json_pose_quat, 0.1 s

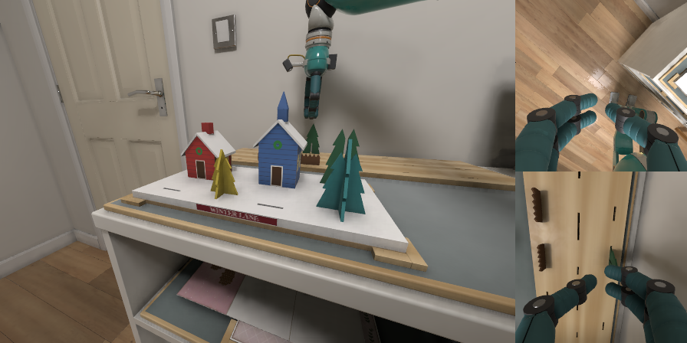R 640 -273 137, 7 -3 -100, 90 -42 7, 9, tips 0 -14 145, 12 12 146, -12 12 146. L 421 313 211, 0 0 -100, 12 -99 0, 9, tips 0 14 146, 12 -12 146, -12 -13 147. Base. Head -13 17. Camera 183 -20 123, 93 -21 -29, -22 -98 0
{"right": {"position": [0.640, -0.273, 0.137], "rotation": [0.029, 0.843, 0.537, 0.021], "gripper": 0.009, "thumb": [0.000, -0.014, 0.145], "index": [0.012, 0.012, 0.146], "middle": [-0.012, 0.012, 0.146]}, "left": {"position": [0.421, 0.313, 0.211], "rotation": [0.001, -0.998, -0.060, 0.002], "gripper": 0.009, "thumb": [0.000, 0.014, 0.146], "index": [0.012, -0.012, 0.146], "middle": [-0.012, -0.013, 0.147]}, "base": [0.000, 0.000, 0.000], "head": [-0.219, 0.299]}

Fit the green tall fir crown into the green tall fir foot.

{"right": {"position": [0.661, -0.293, 0.134], "rotation": [0.033, 0.874, 0.484, 0.022], "gripper": 0.008, "thumb": [0.000, -0.013, 0.145]}}
